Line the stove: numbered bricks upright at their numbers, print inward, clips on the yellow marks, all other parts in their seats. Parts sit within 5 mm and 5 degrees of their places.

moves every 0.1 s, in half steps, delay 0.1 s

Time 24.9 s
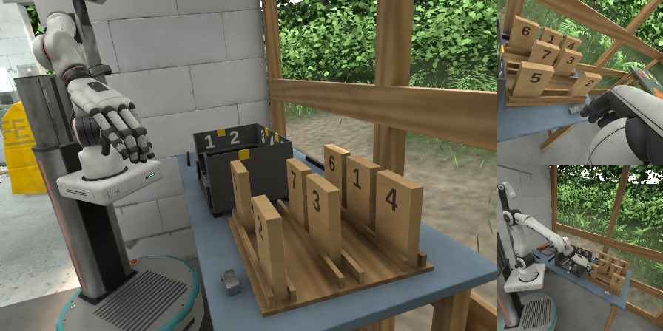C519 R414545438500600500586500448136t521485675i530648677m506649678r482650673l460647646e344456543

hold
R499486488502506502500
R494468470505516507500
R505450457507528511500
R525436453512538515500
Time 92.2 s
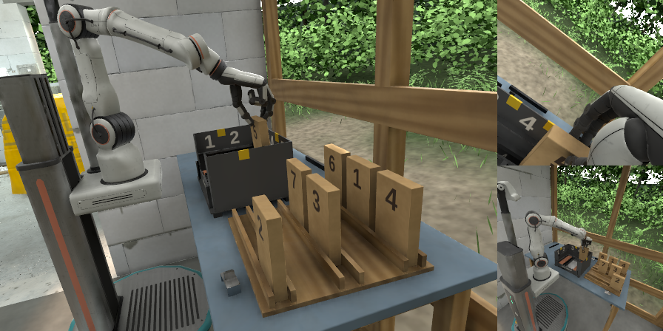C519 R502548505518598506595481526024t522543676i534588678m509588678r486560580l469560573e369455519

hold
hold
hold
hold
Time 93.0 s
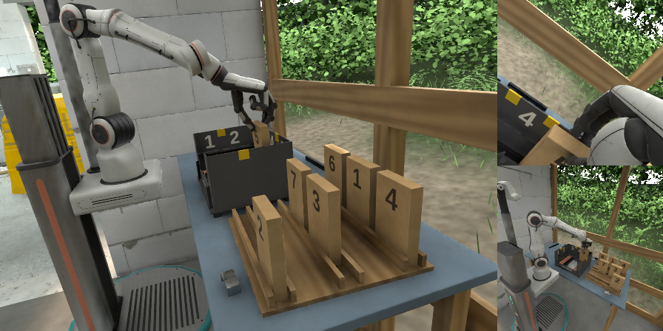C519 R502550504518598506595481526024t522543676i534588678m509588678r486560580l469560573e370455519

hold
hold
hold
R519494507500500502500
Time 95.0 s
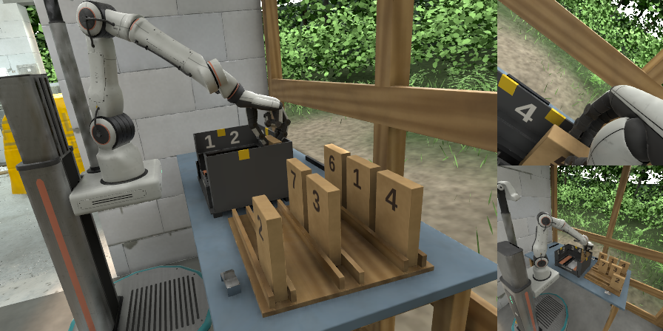C519 R512565505517598506595482527024t522543676i534588678m509588678r486560580l469560573e386456514

R494498499t501509498i499496499m500496499
R490496496t500499500i500501500m500501500r500499500
Ri500501500m500501500r500499500
Rt500498500i500501499m500501499
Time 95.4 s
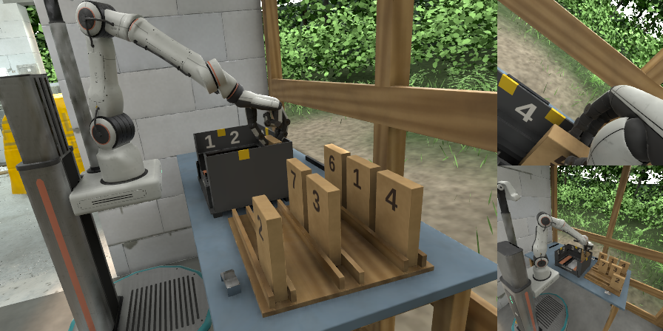C519 R512564505517598506595482527028t522542677i534592679m509592679r486559580l469560573e385456514

R494494501t500497500i500500499m500500499
R494488501t500495500i500503499m500503499r500500502l500499502
R498482502t500497500i499502500m500503499r500497504l500500504
R504476501m500502499r500498508l500499505
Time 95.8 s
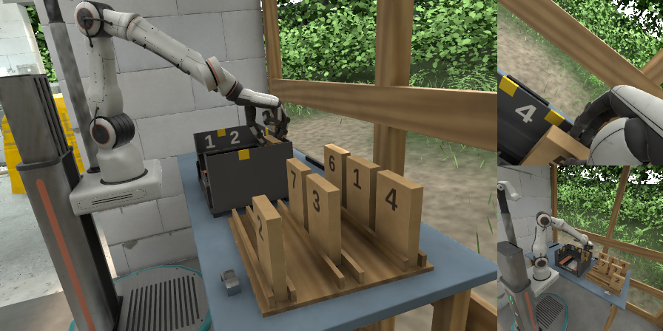C519 R512562505517598506595482527035t522538677i534595678m509595678r486558582l468559575e384456515

R506466501r500499505l501497508
R509458495r500500504l502497505
R533464469m500499500r500500503l501498504
R563476437t500497500i500503500m500503500r500500503l501500503
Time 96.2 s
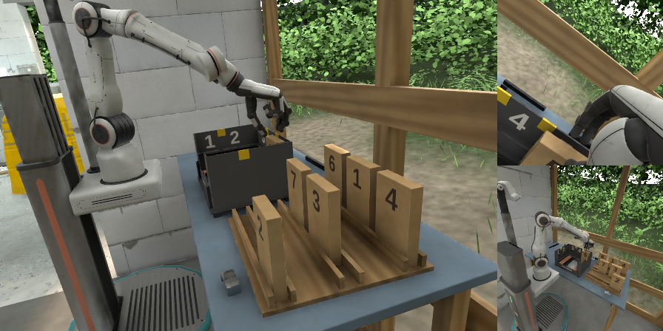C519 R515554503517598506595482527036t522538677i533595678m509595678r486557589l470556582e385456514

R581492422r500500503
R588500419t500497500i500503500r500500503l500500502
R591508421r500500503
R591512423m500501500
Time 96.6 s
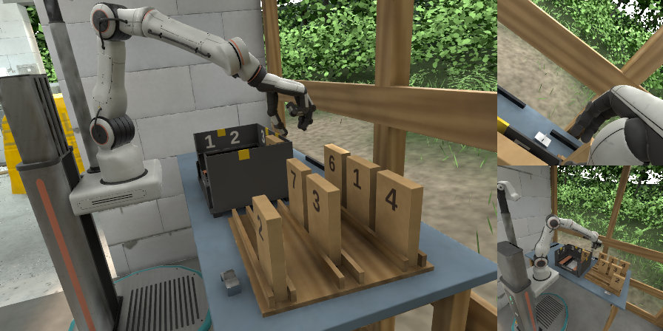C519 R534554485515599507595484527042t521535677i533598678m509598678r486557593l469556585e404462505

R591514423498504498500
R588514429498506498500l501500500
R572512443496508497500
R553508460496508497500
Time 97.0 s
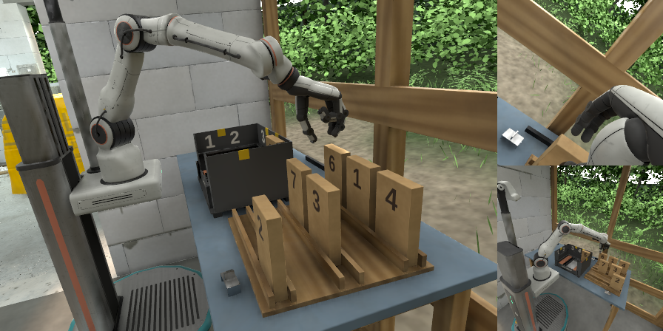C519 R553558470514599505596485524043t521534676i533599678m509599678r486557594l470556585e422473495

R525502482496506497500
R507498495
hold
hold
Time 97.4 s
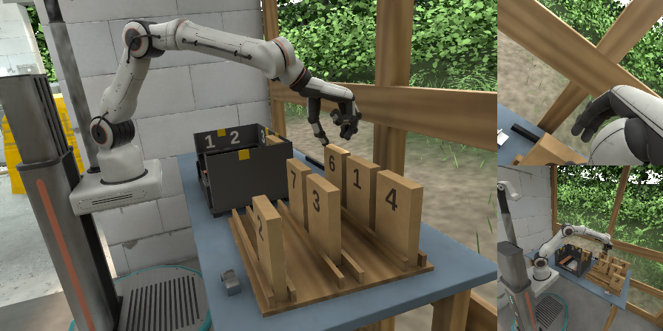C519 R556558467515599504596485522043t521534676i533599678m509599678r486557594l470556585e424476494

R498498502500500498500
hold
R500506502
R501518506
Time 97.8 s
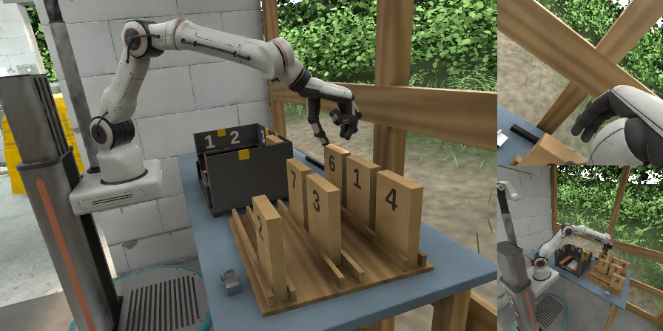C519 R556559467515599504596484522043t521534676i533599678m509599678r486557594l470556585e424476494

R503532507
R501536504
R500532502t500505500i500494500m500496500
R498524502
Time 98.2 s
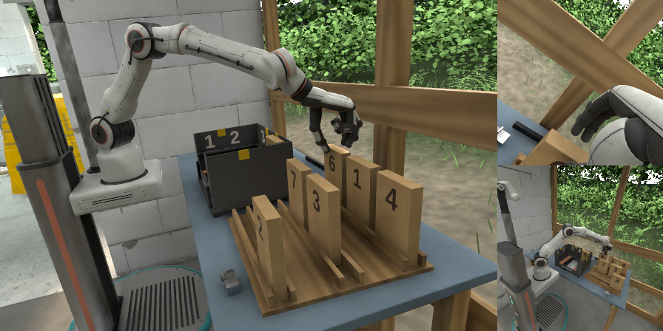C519 R557566468515599504596484522041t522535677i533597678m509598678r486557594l470556585e427478494

R498512500i500494500m500496500
Rt500504500i500494500m500496500
Ri500494500m500496500
Rt500504500i500497499m500496500
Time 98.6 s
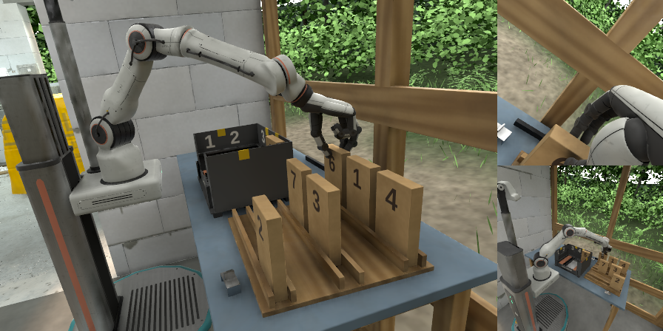C519 R557568468515599504596484522029t522541677i534590679m509592678r486557594l470556585e427478494

Rt500499500i500499499m500496500
Rm500495500
Rt500507498i499495499m500498499l500500499
Rt502521494i499489497m500494497r500501497l500500497
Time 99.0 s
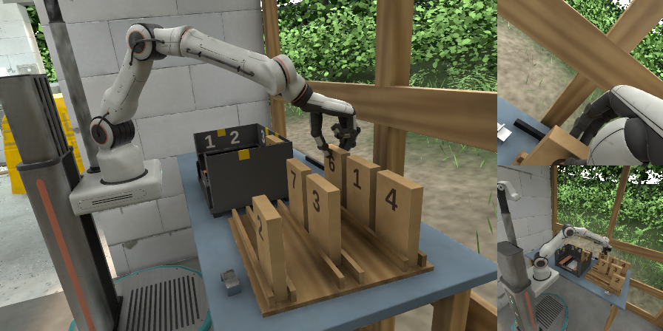C519 R557568468515599504596484522028t521540677i534589678m509589678r486557594l470556585e427478494

Rt503533489i498484495m499488494r500500496l501500496
R495498503t504534488i497483494m499486493r500500496l501501496
Rr500500496l501501496
Ri497482494m499486494r500500496l501501497
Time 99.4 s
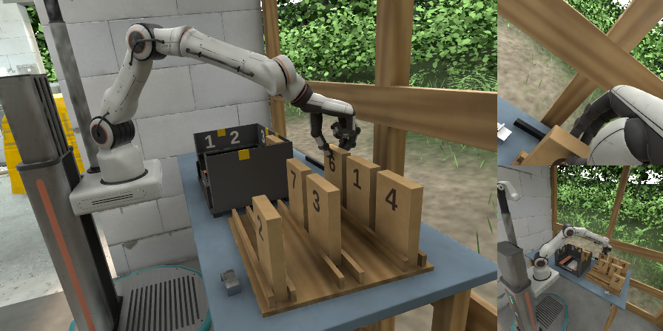C519 R557568468515599504596484522024t521543676i533588678m509589677r486557589l470557580e427478494

R497496504r500501496l500501497
Rr500501496l500501497
R497494504
R497484504r499501496l500501497
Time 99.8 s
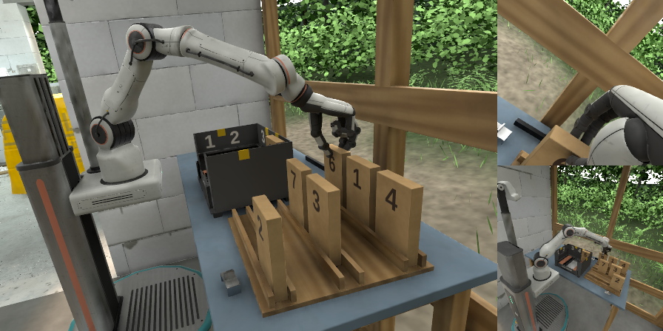C519 R557568468515599504596484522024t521543676i533588678m508589677r486558584l470558576e427478494

R497470504
R499450504r499501497l500501497
R496428501500502498500
R481396505500514498500r500502499
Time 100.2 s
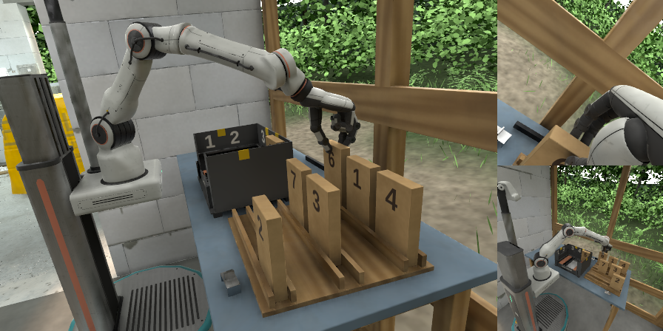C519 R557561468515599504596484522024t521543676i533588678m508589677r486559580l469559573e425476495

R466376511500526498500
R452370519499534496500
R446380522498538498500
R443388525498538498500
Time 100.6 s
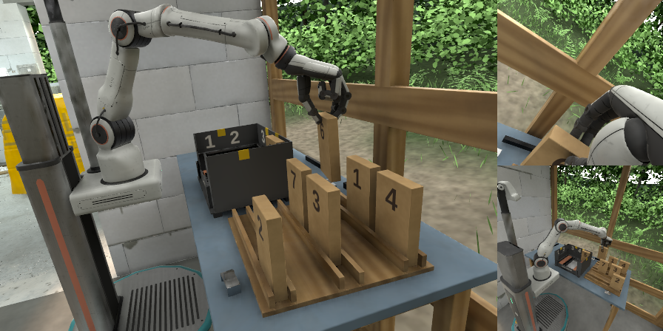C519 R548537471518598501598482498024t521543676i533588678m508588677r486560580l469559572e409464504

R439398527498538500500
R435408528498538500500
R428416533498538500500
R421428538498538500500
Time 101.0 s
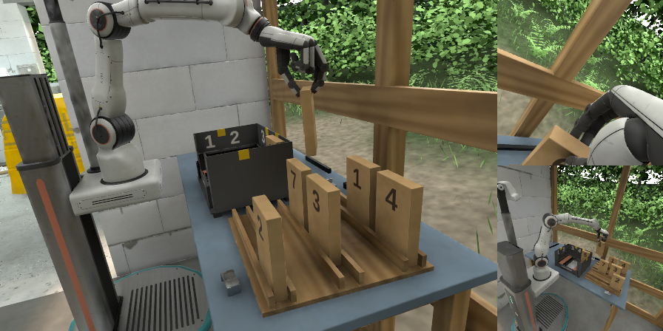C519 R535519477519598495593481470024t521543676i533588678m508588677r486560580l469559572e390457513

R413438541498540500500
R399450547498542502500
R393464552496544501500
R388484553496546501500
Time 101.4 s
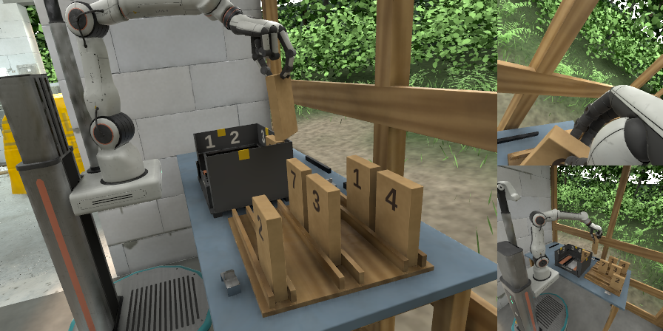C519 R514510487518598489579479442024t521543676i533588678m508588677r486560580l469559572e370455518

R390502554498546502500
R402530555498544502500
R421556554497544504500
R452586547497542504500
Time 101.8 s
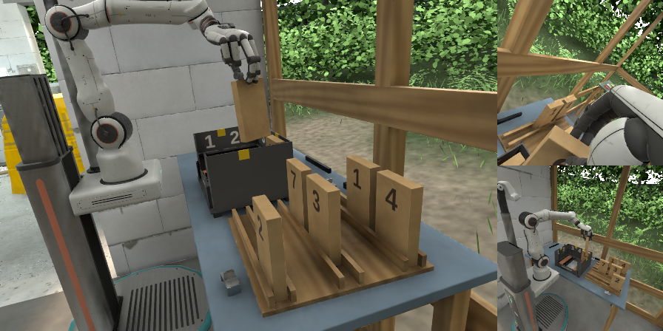C519 R493517498515597482554476419024t521543676i533588678m508588677r486560580l469559572e359456516

R482606540497540504500
R507616530497538504500
R521610522497534504500
R522584514499522504500
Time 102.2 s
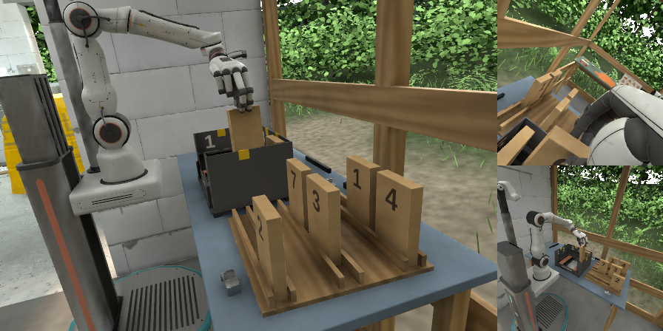C519 R492541505508597477529475407024t521543676i533588678m508588677r486560580l469559572e378455520

R517552507500510502500
R506520501
hold
R498490500
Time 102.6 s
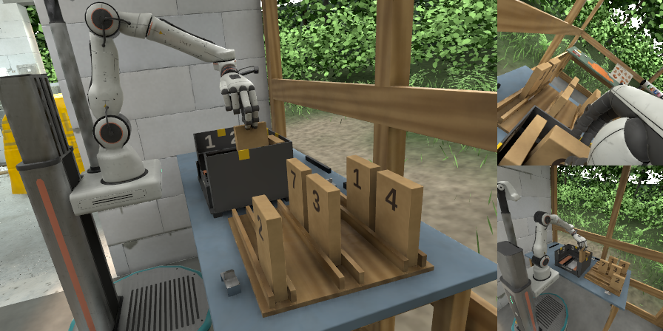C519 R495550506506597476525475406024t521543676i533588678m508588677r486560580l469559572e386456522

hold
hold
hold
hold
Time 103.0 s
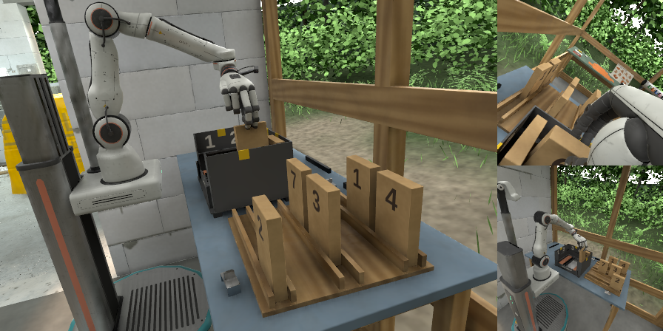C519 R495550506506597476525476406024t521543676i533588678m508588677r486560580l469559572e386456522

R498492498
hold
hold
hold
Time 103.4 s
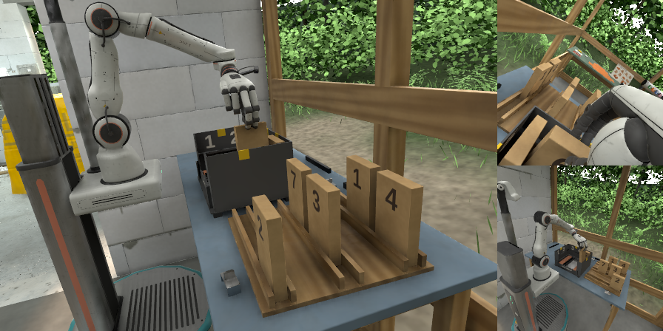C519 R495550505506597476525476406024t521543676i533588678m508588677r486560580l469559572e386456522

R503492478
R511496459500500498500
R511504455
R508512463
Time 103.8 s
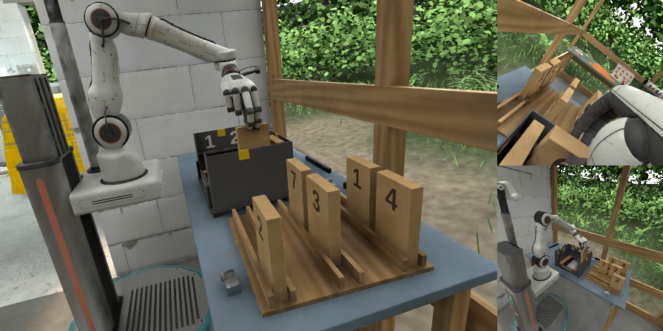C519 R497551499507597477525476406024t521543676i533588678m508589677r486560580l469559572e387456522

R503522478500500500500
R501530494
R498530500
R498524500
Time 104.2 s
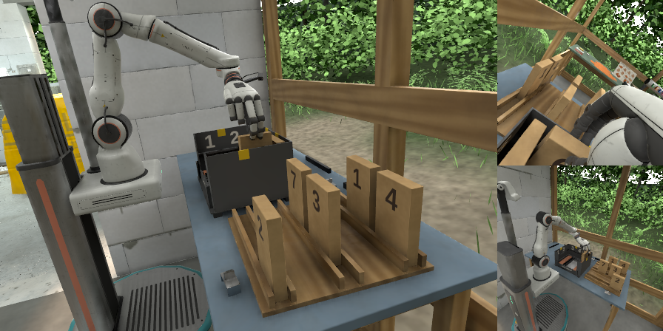C519 R498559496506597478525477406024t521543676i533588678m508589677r486560580l469559572e390457522

R499516496
R499510496
R498508498
R498508502
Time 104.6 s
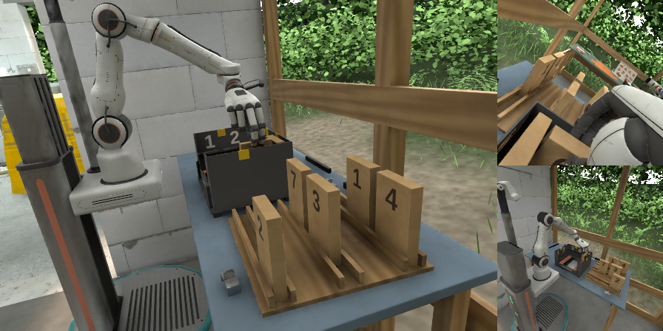C519 R498563495506597478525477406024t521543676i533588678m508589677r486560580l469559572e393457522

R498502502
hold
hold
R498498500t503526492i499487496m500490496r500501499
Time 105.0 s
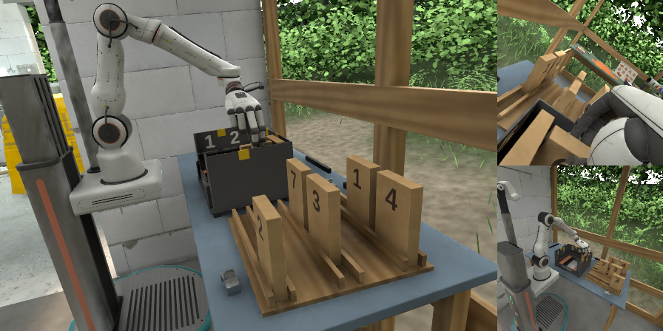C519 R498565495506597477525477406024t521543676i533588678m508589677r486560580l469559572e393458522

R498496502t501509498i500496499m500496499
Rt500499500i500501500m500501500r500499500
Rt500499500i499501500r500499500
R498492498t500499500i499502500m500502500
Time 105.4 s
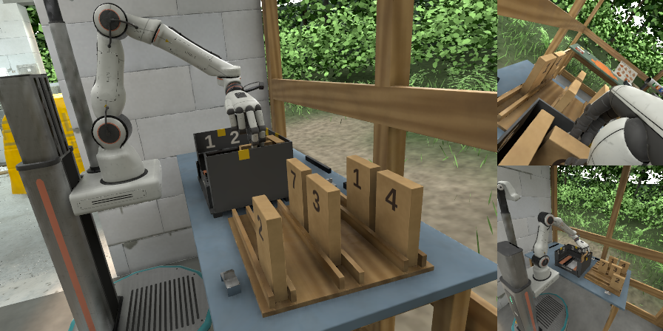C519 R498564496507597477525476406028t520540676i533590678m508590678r486560580l469559572e393457522

R499486496t501499500i500502500m500502500
R499482492t501497500i500504500m500504500
R500478490m500502500
R499470494r500500502l500499501
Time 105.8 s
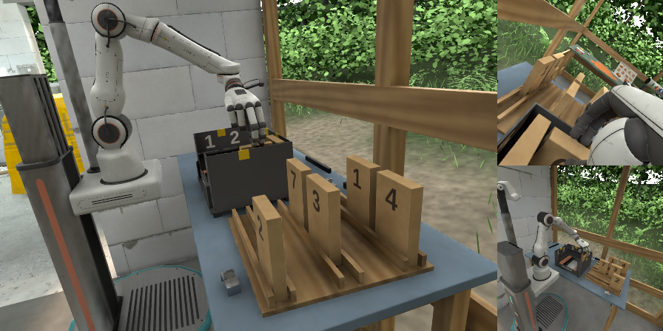C519 R499561494507597477525476406034t521538677i533594678m508594678r486560580l469559572e391457522

R507462495500496500500t500504500i501496500m501498500r500497514l501496513
R545460485502482500500t500506500i501495500m501496500
R586464471502466500500
R608474460502456502500t500503499i500498499l500500502
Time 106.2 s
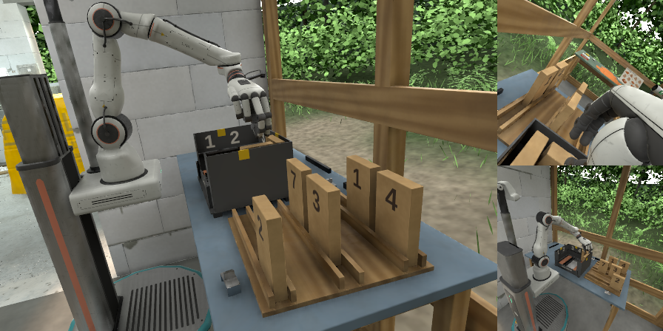C519 R509553491509597479538478410026t521543677i534589678m509590678r486557593l470555585e391457521

R614484455502452500500t501510497i499494498m499495498r500501497l500501497
R617494454502448498500t500501500i500499500m500499500r499500500l500501500
R612502455502446498500t500505499i500497500m500497499r500500498l501500498
R606518460502446498500t500509498i499496499m500496499r500500496l501501496
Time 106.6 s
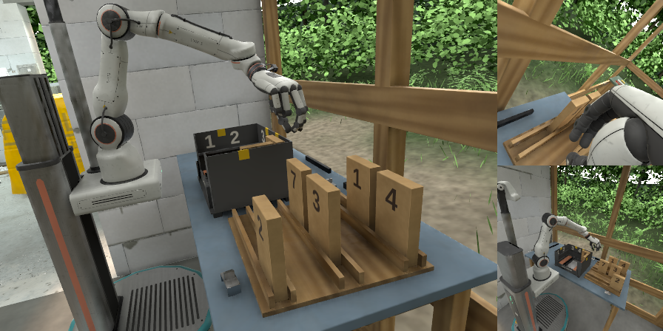C519 R534552482512598486569481430018t522547675i534587678m509587677r486557592l470556584e402460516

R596534469503448496500t500497501i500503500m500502501r500500502l500500501
R582544479503454496500r500500503
R565544486503462496500l500500503
R552542492501468494500r500500501l501500501
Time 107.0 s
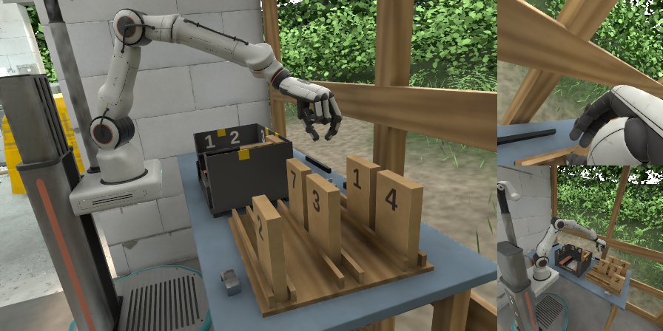C519 R552561477514599492589484458023t522545676i533589678m509589678r486557593l469556584e416467510

R543540495501472496500
R537540498502474498500
R535540499502476498500
R532542501501476496500
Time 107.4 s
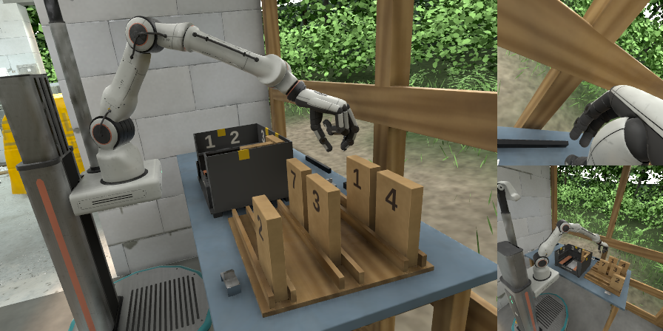C519 R562570477515599496596485477024t522544676i534589678m509589678r486557594l470556585e425473505

R532546503500476498500
R534552505502474498500
R539560508502470500500
R543570509502466500500
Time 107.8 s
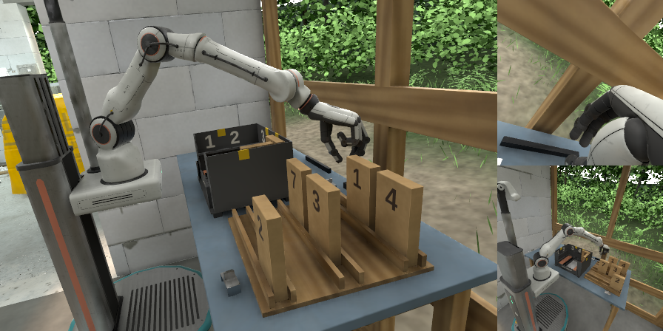C519 R570581477515599499599485497024t522544676i534589678m509589678r486557594l470556585e435483500

R549582512502462500500
R550590514502462498500
R541574512502470498500
R525550510502480498500
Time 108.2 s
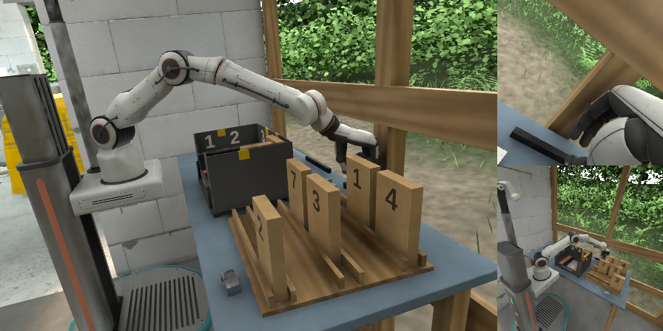C519 R580599480513599503596487523024t522544676i534589678m509589678r486557594l470556585e448503495

R511522506
R501508504
hold
hold
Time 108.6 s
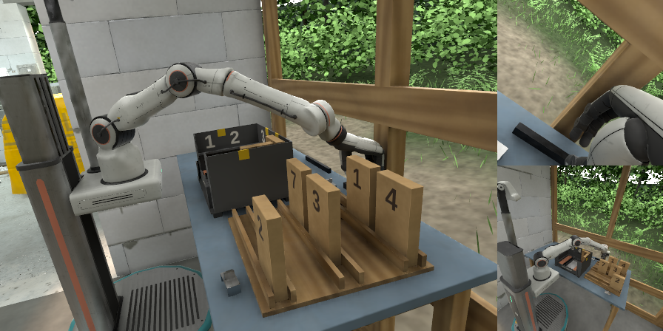C519 R581602480513599504595486526024t522544676i534589678m509589678r486557594l470556585e450507494

hold
hold
R500498502
R499498504
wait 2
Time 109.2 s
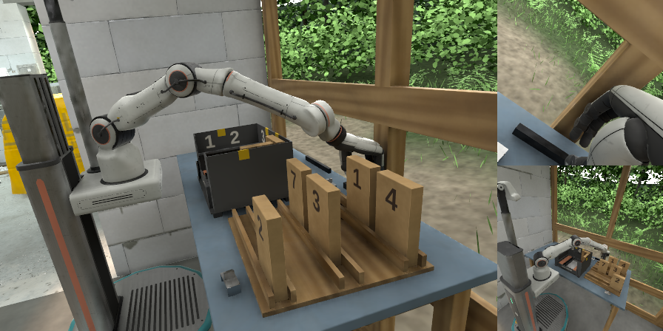C519 R582602481514599504595486526023t522544676i534589678m509589678r486557594l470556585e450507494

hold
R500512502
R500530502500498500500
R500540502
R500540502t500502500i500499500m500498500
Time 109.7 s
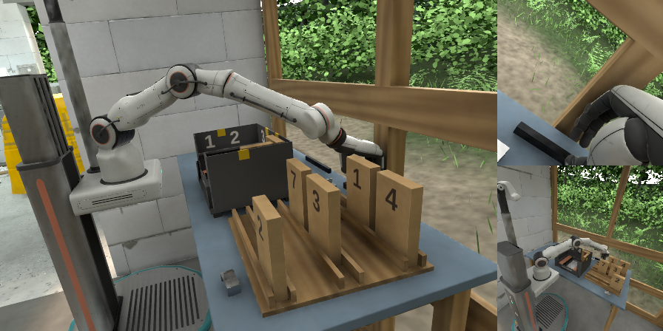C519 R582606481514599504595485527023t522544676i534589678m509588678r486557594l470556585e451510493

R500532502t500504500i500497500m500496500
R500522502t500504500i500497500m500496500
R498508502t500504500i500496500m500496500
Rt499504500i500496500m500496500
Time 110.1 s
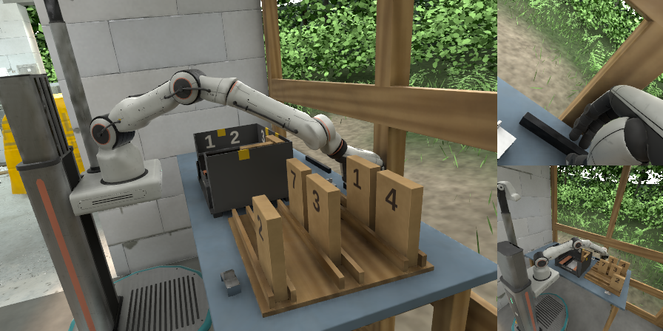C519 R582613481514599505595486527016t522548676i534587678m509584678r486557594l470556585e452513493

R498498500i500496500m500496500
Rt500499500i500496500m500501500
Ri500496501m500501500
Rt500501499i500501500m500499499
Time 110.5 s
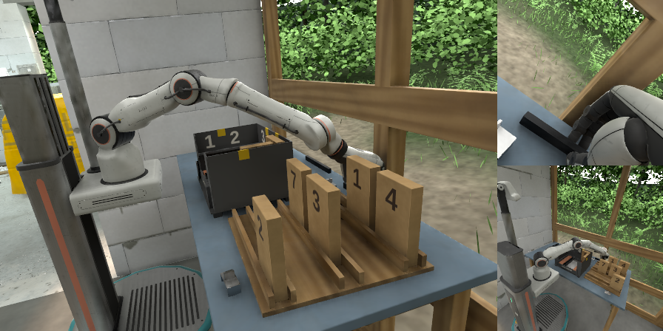C519 R582612481513599504595486527013t521548677i534582678m509583678r486557594l470556585e452513493

Rt501514496i499495498m500492497r500500498l500500498
Rt502526491i498489495m499487494r500500496l500500496
Rt503534486i497484493m499483492r500500496l501500496
R496496499t503533487r500500496l501501496
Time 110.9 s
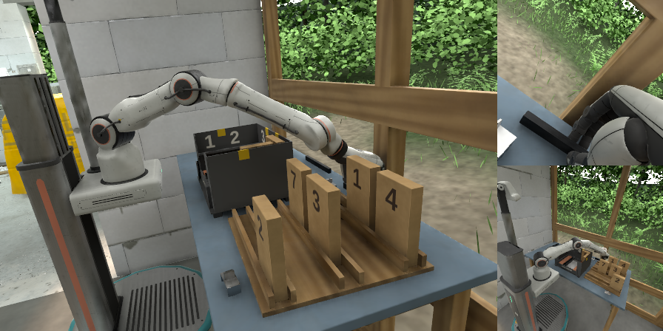C519 R582613481513599504595486527008t522551676i534581678m509581677r486557591l470556582e452513493

Ri497485494r500500496l501501496
Rr500501496
Rr500501496l500501497
Rr500501496l500501497
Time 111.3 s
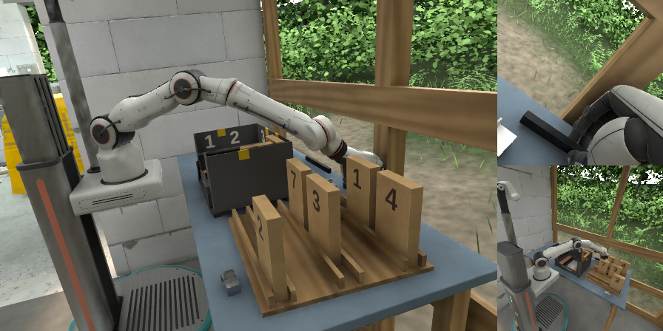C519 R582613481513599504595486527008t522552676i534581677m510581677r486557586l470557577e452513493

R493488503500502502500
R485472504500506502500r499501497l500501497
R471442504500512502500
R453408505497520506500r499502498
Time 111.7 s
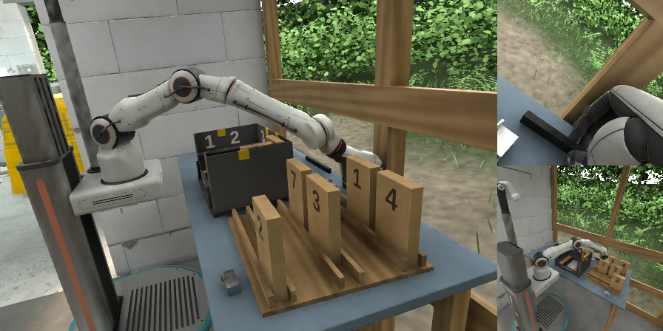C519 R580610481512599504596487524008t522552676i534581677m510581677r486558582l470558574e449506494

R440386509496528510500
R431380513498532512500
R427384515500532512500i497486495r500502499l500501499
R423390516500534512500
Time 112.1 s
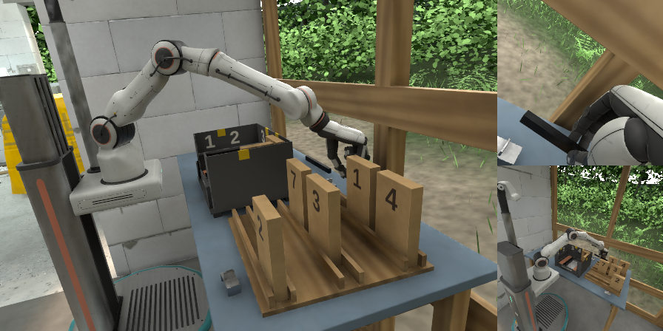C519 R567587483507600501600492503008t522552676i534581677m510581677r486560580l469559573e435482502

R416394517500536514500
R411400522499536516500
R405406525499538516500
R400416529502538514500
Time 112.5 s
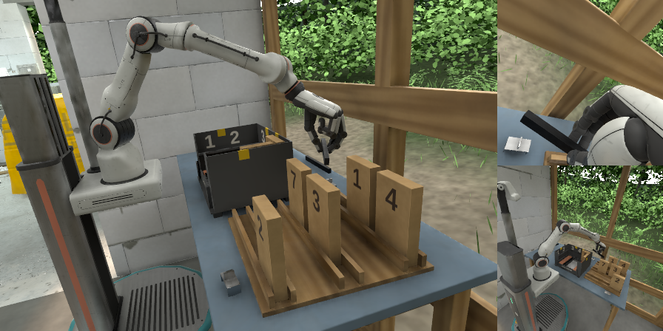C519 R548566487500600502597501475008t522552676i533581678m510581677r486561580l469560572e416467510

R393430534504538515500
R387444539503538517500
R384460542503538517500
R381474546506540515500
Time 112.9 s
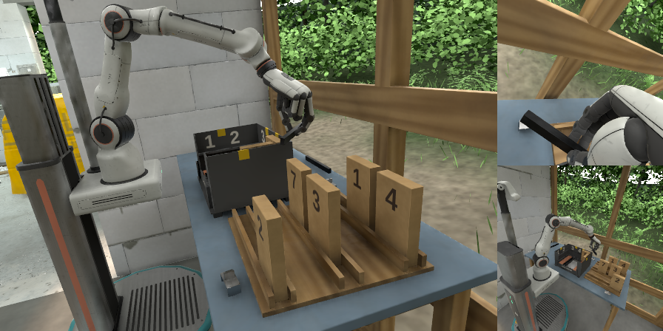C519 R524553495493600506585509449008t522552676i533581678m510581677r486561580l469560572e396458516

R379488550508540513500
R381504550508538513500
R389526551508538513500
R397550553510536514500
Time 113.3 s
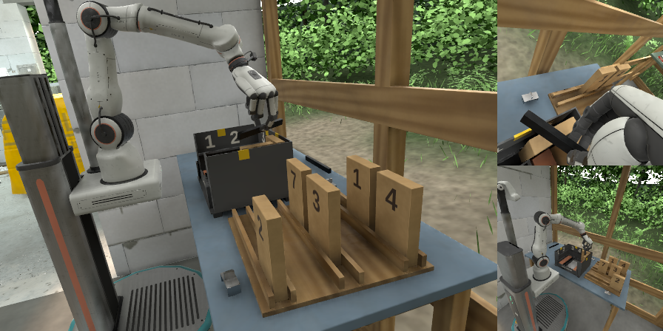C519 R499553507489598515565518426008t522552676i533581678m510581677r486561580l469560572e379455518

R409572550510536512500
R424594545511534510500
R445608540511532510500m497483492
R462618533509532507500
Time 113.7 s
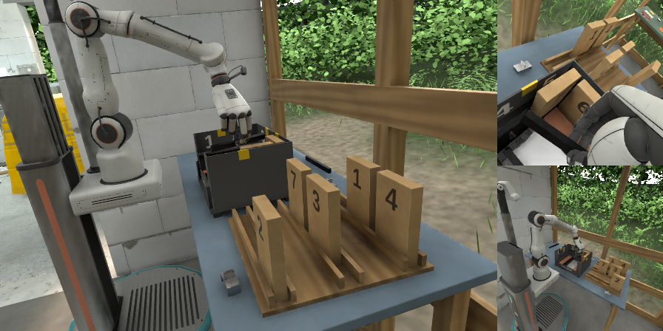C519 R480570518489596525543527414008t522552676i533581678m510581677r486561580l469560572e377455519

R474606526507528505500
R483580518506518503500
R491546509504510503500
R495516503
